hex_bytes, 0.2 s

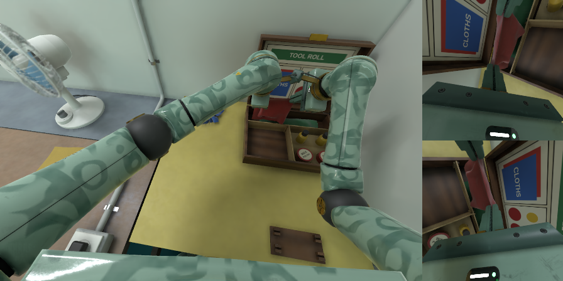R 284 380 447, -11 79 60, 12 -59 80, 2. L 177 386 461, 29 79 53, -12 58 -80, 2. Base. Head 3 54. Camera 1329, 0 81 58, 100 0 0

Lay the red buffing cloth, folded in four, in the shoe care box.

8007E77FD800800800F498028197FC7F08057FDFFF800800800800800
